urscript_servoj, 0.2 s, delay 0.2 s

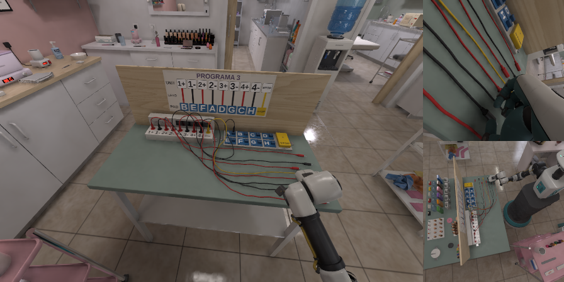R joints 7 27 121 -2 -88 11, 438 -406 11, -7 -37 -93, 98 -19 0, 10, tips 17 29 106, 17 65 108, 6 43 74, -10 40 66, -21 39 59. Torso joints 244. Base. Head -6 35. Camera 140 -13 567, 74 -8 -67, -10 -99 1
servoj([0.1164, 0.4693, 2.1180, -0.0328, -1.5424, 0.1926])
rq_move(229)
set_thumb([0.017, 0.029, 0.106])
set_index([0.017, 0.065, 0.108])
set_middle([0.006, 0.043, 0.074])
set_ring([-0.010, 0.040, 0.066])
set_little([-0.021, 0.039, 0.059])
set_torso([0.244])
set_base([0.000, 0.000, 0.0000])
set_head([-0.1012, 0.6031])

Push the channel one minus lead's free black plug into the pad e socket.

servoj([0.0985, 0.4445, 2.0858, -0.0568, -1.4923, 0.1882])
set_thumb([0.018, 0.028, 0.106])
set_index([0.018, 0.065, 0.108])
set_middle([0.007, 0.043, 0.073])
set_ring([-0.010, 0.040, 0.065])
set_base([0.000, 0.000, 0.0002])
